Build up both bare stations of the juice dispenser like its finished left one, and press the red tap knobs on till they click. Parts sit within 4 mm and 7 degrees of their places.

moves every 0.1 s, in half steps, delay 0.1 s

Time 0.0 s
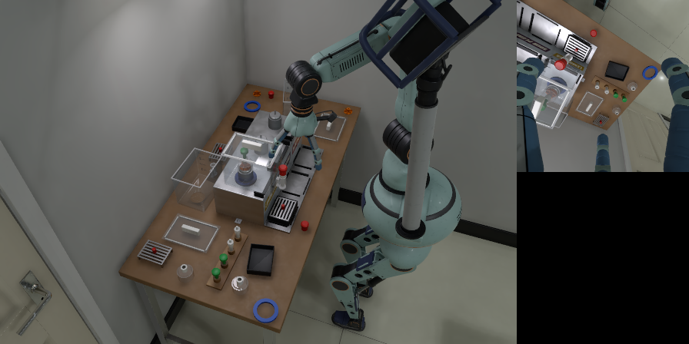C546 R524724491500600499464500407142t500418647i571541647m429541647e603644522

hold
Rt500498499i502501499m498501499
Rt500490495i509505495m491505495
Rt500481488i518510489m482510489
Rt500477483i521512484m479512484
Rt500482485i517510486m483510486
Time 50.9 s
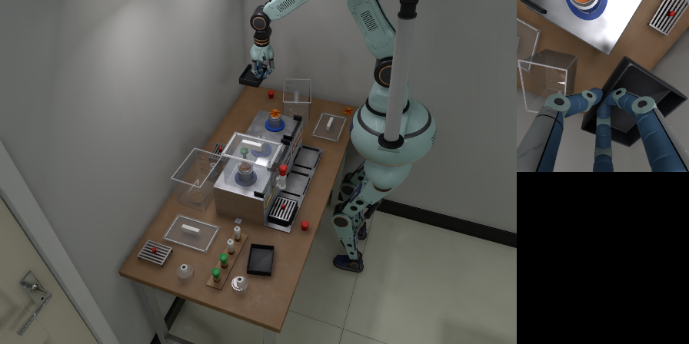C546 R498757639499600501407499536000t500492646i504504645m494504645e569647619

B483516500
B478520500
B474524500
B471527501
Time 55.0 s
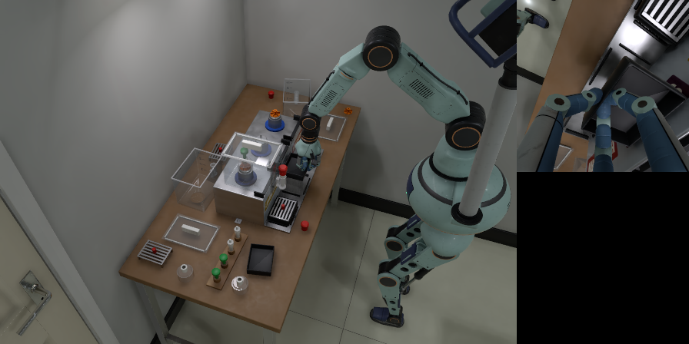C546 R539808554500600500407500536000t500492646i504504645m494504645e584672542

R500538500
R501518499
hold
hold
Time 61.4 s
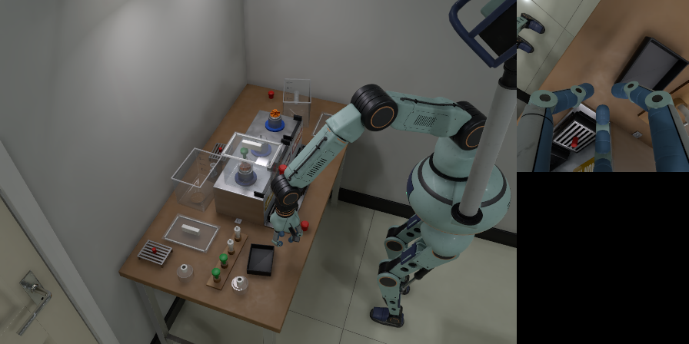C546 R512811473501600500401501516025t500479646i518510647m482510646e574689497

R451534470
R469530483
R484516493
R496506499
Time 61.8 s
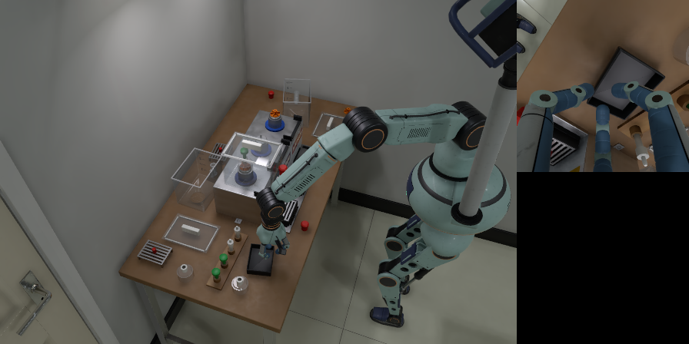C546 R503818467501600500401501514025t500479646i518510647m482510646e569705492

hold
hold
R500516500
R500532500500498503500
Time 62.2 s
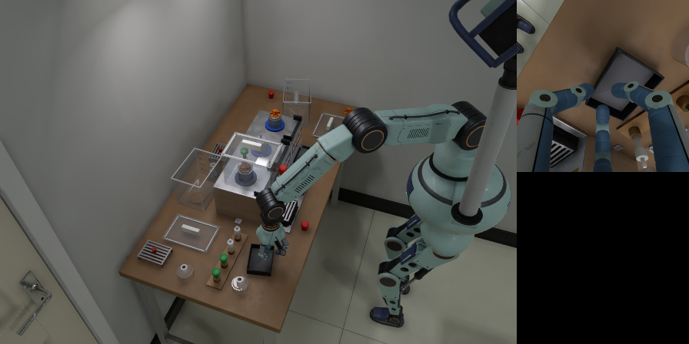C546 R503818467501600500401501514025t500479646i518510647m482510646e569706492

R503542500
R503540500t500504500i497498500m502499500
R500536500t500506498i492495497m508496497
R497528500t500503500i497499500m502499500
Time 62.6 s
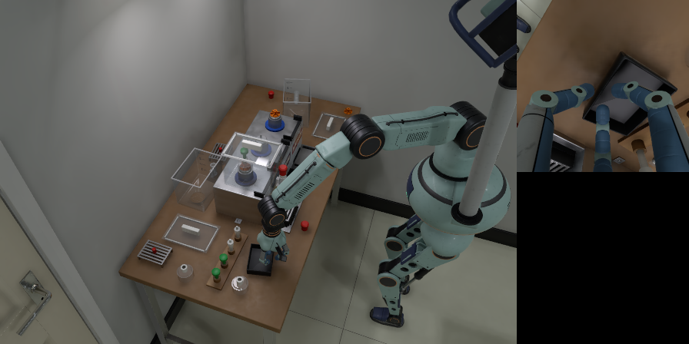C546 R503827467499600500401500513023t500481646i517510647m483510646e568711492

R500518500t500508497i490494495m510494495
Rt500498501i501501501m498501501
Rt500498501i503501501
Rt500501502i501500503m499501503
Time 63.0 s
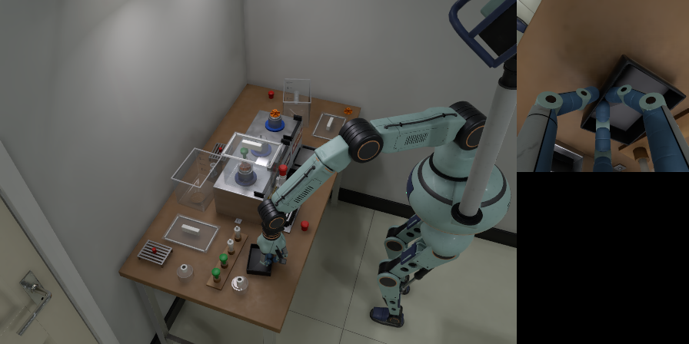C546 R503830467499600500401499513011t500485645i511506645m489506644e568715492

Rt500503501
Rt500504501i497498501m503498501
Rt500505500i495497500m504497500
Rt500505500i495497500m505497500
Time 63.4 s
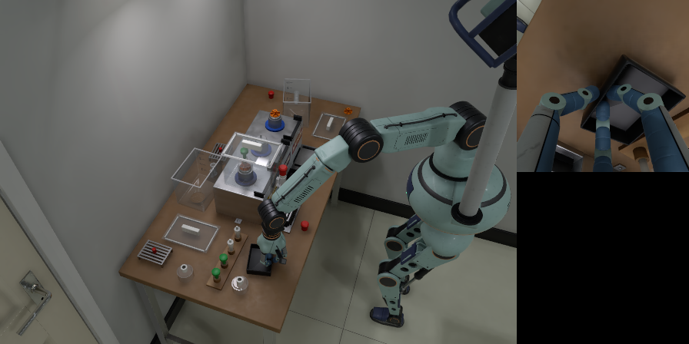C546 R503830467499600500401499513010t500487647i511506647m488507647e568715492

Rt500506500i494497500m505497500
Rt500500499i494497499m501500499
Rt500511494i487492491m512493492
Rt500520487i478485481m522486482
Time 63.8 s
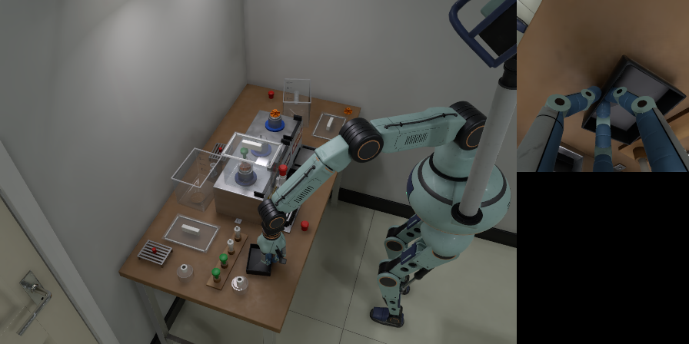C546 R503830467499600500401499513004t500489648i507505648m492506647e568714492

Rt500528481i472482472m530482473
Rt500526482i473482474m528483475
hold
Rt500525483
Ri474482475
